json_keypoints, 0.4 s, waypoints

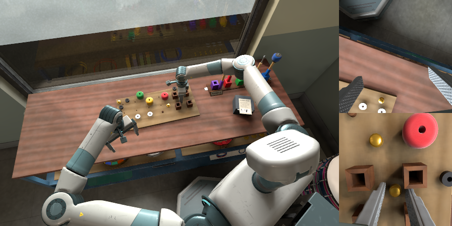R 692 -249 27, 0 0 -100, 80 -60 0, 40. L 570 235 253, 0 0 -100, 0 100 0, 128. Base. Camera 143 285 1176, 39 -30 -87, -63 -77 -1
{"right": {"points": [692.9, -248.1, 147.3, 668.7, -230.6, 27.4, 716.1, -266.6, 27.3]}, "left": {"points": [570.2, 234.6, 372.6, 570.0, 308.7, 252.7, 570.0, 160.7, 252.5]}, "base": [0.0, 0.0, 0.000]}

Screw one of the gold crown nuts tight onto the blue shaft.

{"right": {"points": [692.7, -248.8, 146.0, 682.2, -240.5, 26.0, 702.8, -256.1, 25.9]}, "left": {"points": [570.1, 234.6, 372.7, 569.9, 308.7, 252.7, 569.9, 160.7, 252.6]}, "base": [0.0, 0.1, 0.000]}
